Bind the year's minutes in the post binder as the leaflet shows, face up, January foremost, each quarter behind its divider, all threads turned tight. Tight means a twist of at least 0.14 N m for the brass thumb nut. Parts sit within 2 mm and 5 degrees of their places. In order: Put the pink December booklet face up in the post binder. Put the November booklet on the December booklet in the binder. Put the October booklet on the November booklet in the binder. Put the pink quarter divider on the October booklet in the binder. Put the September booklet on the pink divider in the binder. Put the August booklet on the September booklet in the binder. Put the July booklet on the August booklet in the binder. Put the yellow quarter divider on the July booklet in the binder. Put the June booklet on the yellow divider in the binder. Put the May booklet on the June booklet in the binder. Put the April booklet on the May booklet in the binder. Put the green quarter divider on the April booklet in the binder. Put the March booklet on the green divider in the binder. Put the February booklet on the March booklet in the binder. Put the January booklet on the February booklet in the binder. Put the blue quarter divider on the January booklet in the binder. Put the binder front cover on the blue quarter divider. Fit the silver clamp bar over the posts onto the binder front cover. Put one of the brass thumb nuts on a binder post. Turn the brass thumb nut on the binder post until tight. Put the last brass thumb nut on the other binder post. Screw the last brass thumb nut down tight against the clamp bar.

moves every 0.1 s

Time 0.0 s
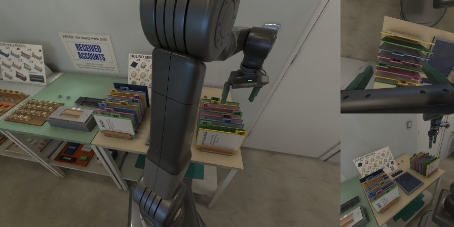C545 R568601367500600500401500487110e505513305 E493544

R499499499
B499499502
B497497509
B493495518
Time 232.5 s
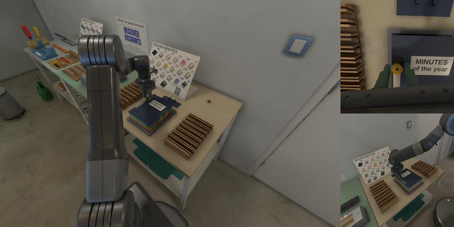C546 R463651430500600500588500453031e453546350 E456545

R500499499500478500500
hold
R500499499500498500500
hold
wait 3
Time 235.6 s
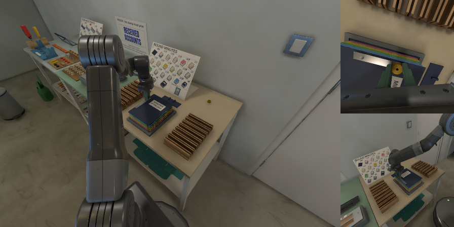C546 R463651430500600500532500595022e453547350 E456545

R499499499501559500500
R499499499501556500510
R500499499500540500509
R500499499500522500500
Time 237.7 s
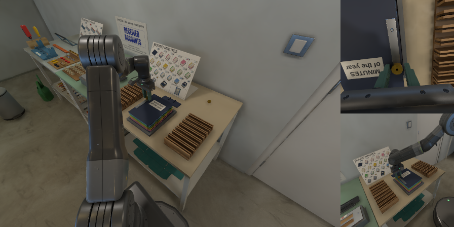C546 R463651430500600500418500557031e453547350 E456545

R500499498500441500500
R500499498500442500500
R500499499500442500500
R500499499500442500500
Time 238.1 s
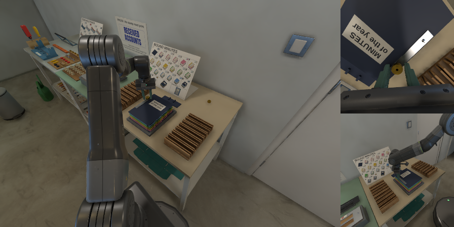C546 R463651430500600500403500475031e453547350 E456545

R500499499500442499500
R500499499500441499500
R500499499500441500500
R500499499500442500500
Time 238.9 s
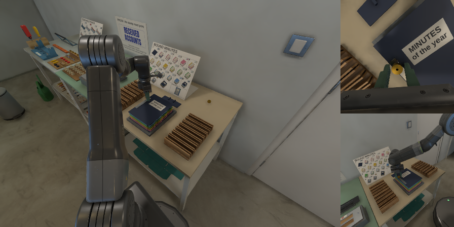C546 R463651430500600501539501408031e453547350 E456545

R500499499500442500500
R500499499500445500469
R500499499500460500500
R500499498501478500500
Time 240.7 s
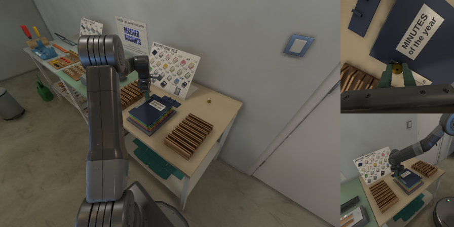C546 R463651430500600501496501400022e453547350 E456545

R500499499500559500500
R500499499500559500500
R500499499500558501500
R500499499500558501500
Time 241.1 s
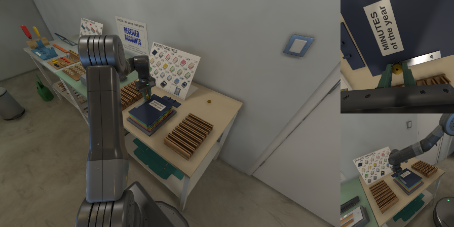C546 R463651430500600500416500446022e453547350 E456545

R500499499500559500500
R500499499500559500500
R500499499501559500500
R500499499501558500500
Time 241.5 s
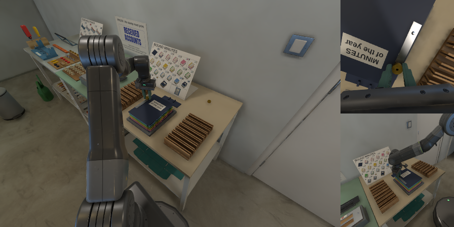C546 R463651430500600500404500529022e453547350 E456545

R500499499501558501500
R500499499501559501500
R500499499500559500500
R500499499500558500500
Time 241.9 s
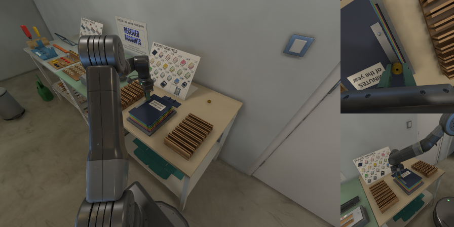C546 R463651430500600500460500592022e453547350 E456545

R500499499501558500500
R500499499501559500500
R500499499501559500500
R500499499501558500500
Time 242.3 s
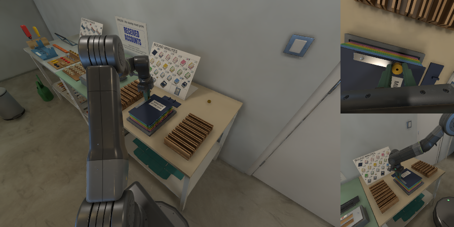C546 R463651430500600500543500590022e453547350 E456545

R500499499501558500500
R500499499501556500510
R500499499501540500509
R500499499501521500500
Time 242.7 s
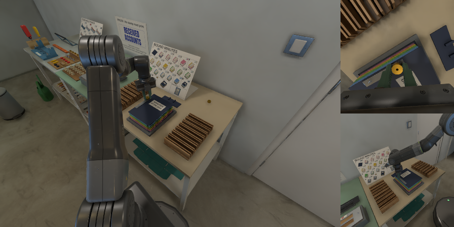C546 R463652430500600500591500541023e453547350 E456545

R500499498501508500500
hold
R500499499500500500500
hold
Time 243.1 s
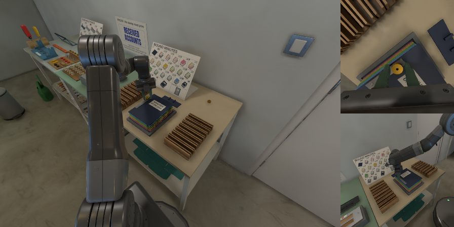C546 R463651430500600501596500530031e453547350 E456545

hold
hold
R500499499500484500500
R500499499500467500500
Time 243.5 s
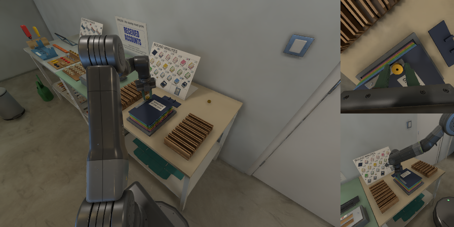C546 R463652430500600500593500538031e453547350 E456545

R500499498500453500500
R500499498500445500500
R500499499500442500500
R500499499500441500500
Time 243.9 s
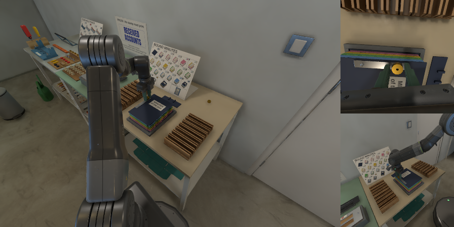C546 R463652430500600500541500591031e453547350 E456545

R500499499500441500500
R500498499501440500500
R500499499500440500500
R500499498500441500500
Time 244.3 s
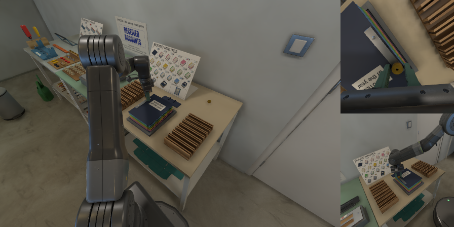C546 R463651430500600500456500590031e453547350 E456545

R500499499500441500500
R500498499500441500500
R500499499500441499500
R500499498500440499500
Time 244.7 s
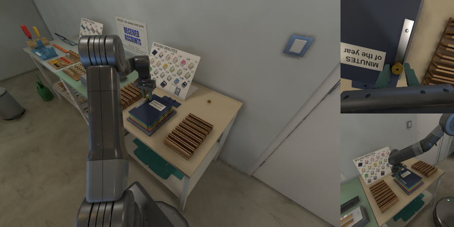C546 R463652430500600500403500525031e453547350 E456545

R500499498500440500500
R500499499500441500500
R500499499500441500500
R499499499500441500500
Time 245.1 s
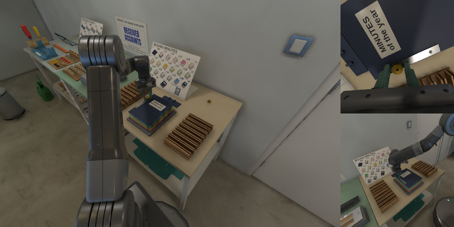C546 R463652430500600500419500441031e453547350 E456545

R500499499501441500500
R500499499501440500500
R500499499500440499500
R500499499500441499500
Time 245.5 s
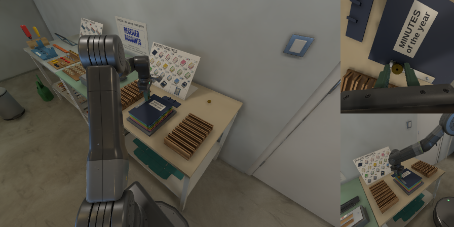C546 R463652430500600500493500400031e453547350 E456545

R500499499500441500500
R500498498500441500500
R500499498500440500500
R500499499500443500469
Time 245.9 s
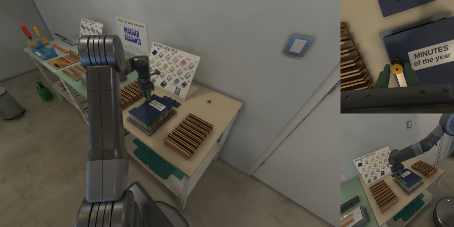C546 R463652430500600500572500431031e453547350 E456545

R500499499500460500500
R500499499501479500500
R500499498501492500500
hold
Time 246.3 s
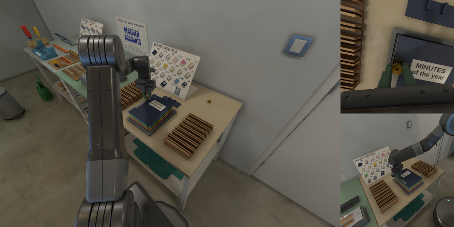C546 R463652430500600501593500463023e453547350 E456545

hold
R500499499500500500500
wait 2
R500499499500516500500
R500499499500533500500
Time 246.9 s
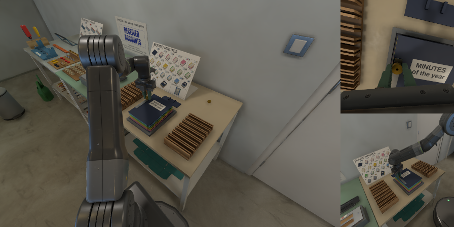C546 R463652430500600500590500456022e453547350 E456545

R500499499500547500500
R500499499500555500500
R500499499500558500500
R500499499500559500500
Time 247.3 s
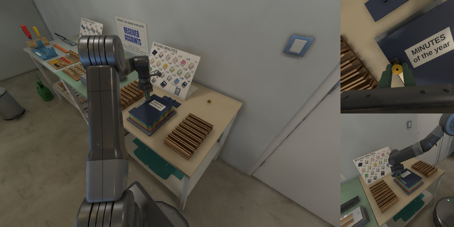C546 R463652430500600500535500406022e453547350 E456545

R500499499500559500500
R500499499501560500500
R500499498501560500500
R500499498500559501500
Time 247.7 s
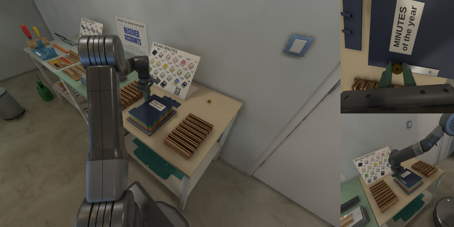C546 R463652430500600500450501413022e453547350 E456545

R500499498500559501500
R500499499501559500500
R500499499500559500500
R500499499500560501500
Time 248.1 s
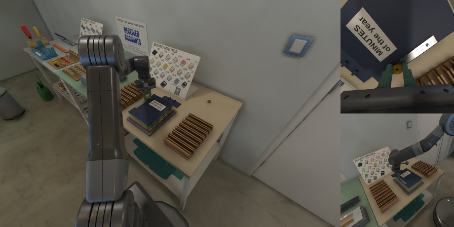C546 R463652430500600500402500481022e453547350 E456545

R500499498501560500500
R500499498500559500500
R500499498500559501500
R500499498500560501500
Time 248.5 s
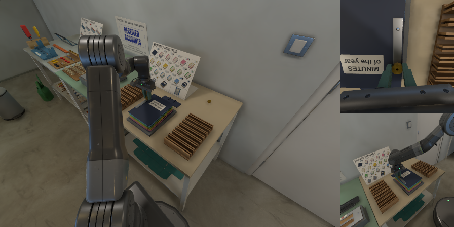C546 R463652430500600500423500563022e453547350 E456545

R500499499500560500500
R500499499500559500500
R500499499501559501500
R500499499501559500500
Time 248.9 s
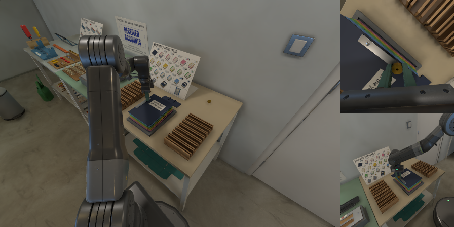C546 R463652430500600500499500600022e453547350 E456545

R500499499500560500500
R500499499501560500500
R500499499501559500500
R500499499500556500510
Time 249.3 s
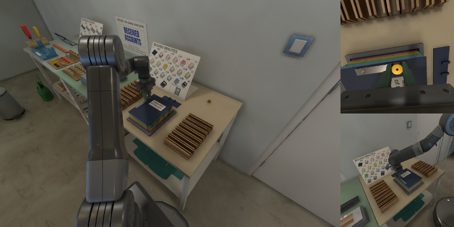C546 R463652430500600500576500565022e453547350 E456545

R500499499500540500509
R500499499501522500500
R500499498501509500500
hold
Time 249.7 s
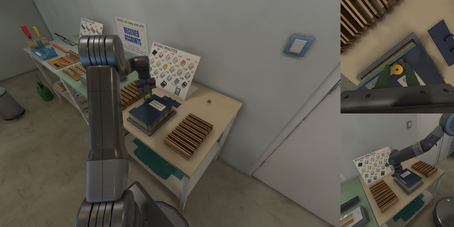C546 R463652430500600501595500530031e453547350 E456545

hold
hold
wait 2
R500499499500485500500
R500499499500469500500
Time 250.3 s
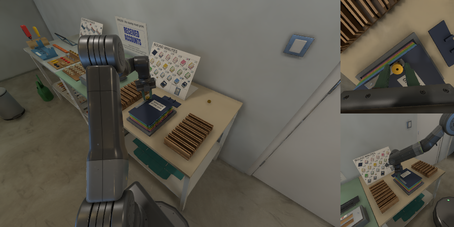C546 R463652430500600501593500537031e453547350 E456545

R500499499500456500500
R500499499500449500500
R500499499500445500500
R500499499500445500500
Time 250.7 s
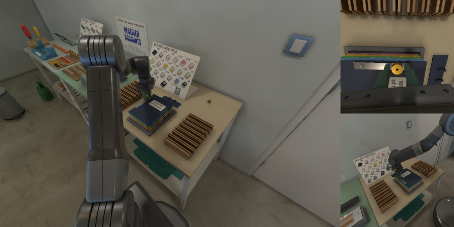C546 R463652430500600500555500584031e453547350 E456545

R500499499500445500500
R500499499500444500500
R500498499500444500500
R500498499500445500500
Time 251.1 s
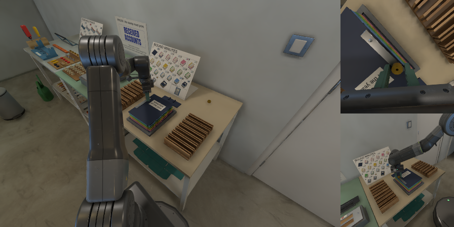C546 R463652430500600500466500594031e453547350 E456545

R500499498501445500500
R500499498501445500500
R500499499500445499500
R500499499500444499500
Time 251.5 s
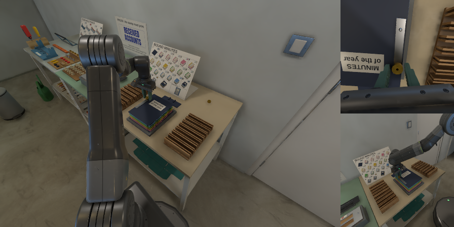C546 R463652430500600501413499550031e453547350 E456545

R500499499500444500500
R500499499500445500500
R500499499500445499500
R499499499500445499500
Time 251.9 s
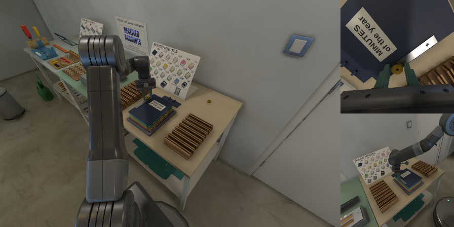C546 R463652430500600500408500461031e453547350 E456545

R500499499500444500500
R500499499500447500469
R500499498500463500500
R500498498500480500500
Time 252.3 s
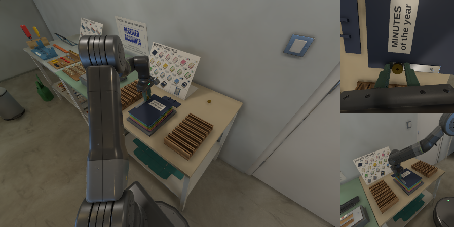C546 R463652430500600500456500410031e453547350 E456545

R500499499500491500500
hold
hold
hold
hold
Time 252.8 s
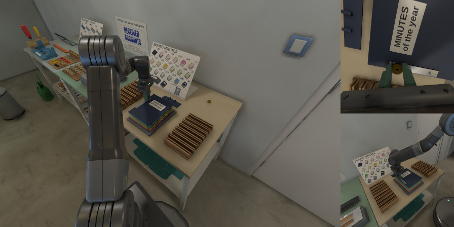C546 R463652430500600500463500407022e453547350 E456545

R500499499501514500500
R500499499501530500500
R500499499500542500500
R500499499500548500500
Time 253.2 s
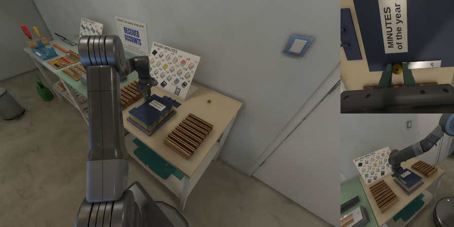C546 R463652430500600500432500427022e453547350 E456545

R500499499500551500500
R500499499500552500500
R500499499501552500500
R500499499501552500500
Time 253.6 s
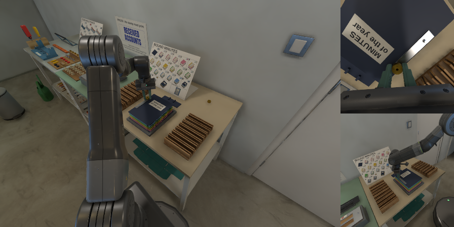C546 R463652430500600500401500485022e453547350 E456545

R500499499500552500500
R500499499500553500500
R500499499501553500500
R500499499501552500500
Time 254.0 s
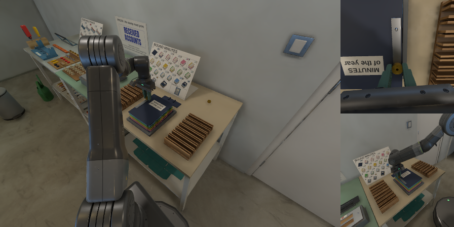C546 R463652430500600500424500566022e453547350 E456545

R500499499500552501500
R500499499500551501500
R500499499501546500500
R500499499501540500500
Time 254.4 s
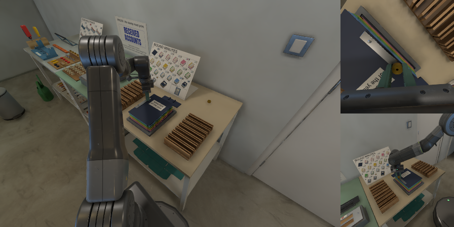C546 R463652430500600500487500599022e453547350 E456545

R500499499501534500500
R500499499501529500500
R500499499501524500500
R500499499500521500500
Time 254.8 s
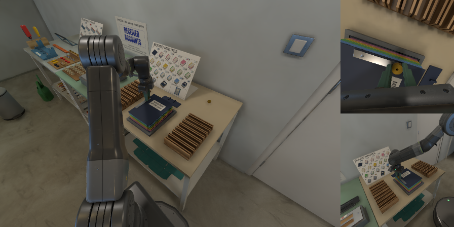C546 R463652430500600501529499596023e453547350 E456545

R500499499500517500500
R500499499500513500500
hold
hold
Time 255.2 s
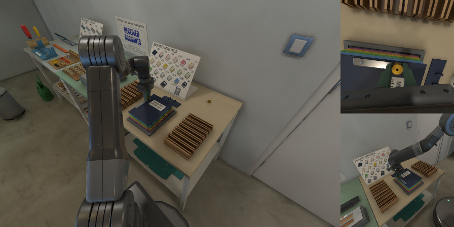C546 R463652430500600500545500589024e453547350 E456545

hold
R500499499501502500511
hold
hold
R500499499500501500500
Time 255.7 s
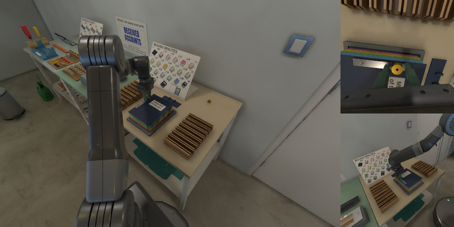C546 R463652430500600501546499589035e453547350 E456545

hold
hold
R500496499500500500508
R500492499
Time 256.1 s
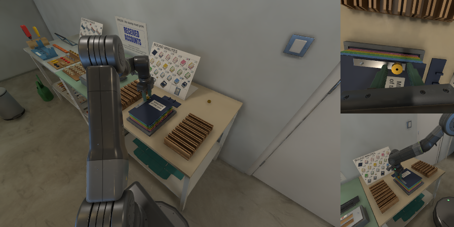C546 R463651430500600500546500589043e453547350 E456545

R500488498500501500500
R500485498500502500500
R504486499501506501500
R509491500502511502500
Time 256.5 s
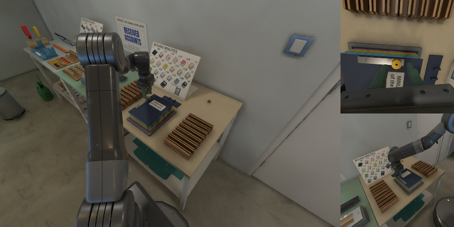C546 R464646430499600501552499585043e453545348 E456545

R520496501502516503500
R534498503502519503500
R549499505503520504500
R561499507505520505500
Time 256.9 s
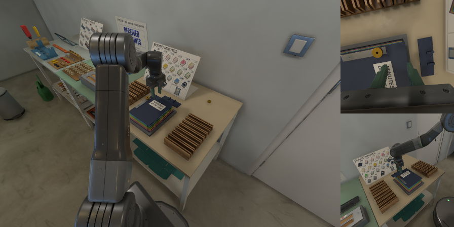C546 R481646432495600506573500568043e461545348 E456545

R569499508506520504500
R572499507506520504500
R573499508506520503500
R575498509507520503500
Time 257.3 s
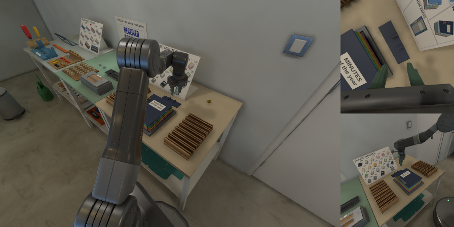C546 R511645436492598516590500543043e477549350 E456545

R575498509507520502500
R575498508507520502500
R574500508507520501500
R572503508507521501500
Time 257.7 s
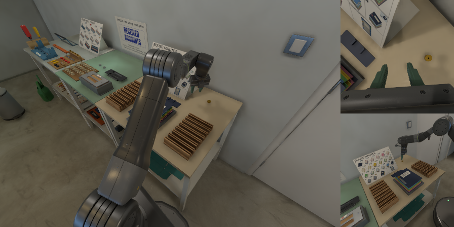C546 R539645440495596526598500519043e494557351 E456545

R564513507506520500500
R553527506505520500500
R538536506504517499500
R524538505503512499500
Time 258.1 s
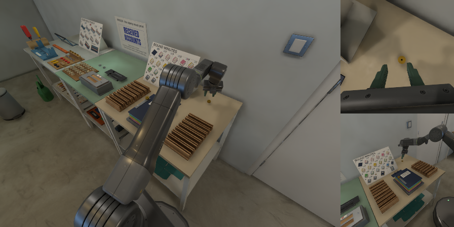C546 R564657443503594534599501488043e505571354 E456545

R512530504501507499500
R504517502
hold
R499500499
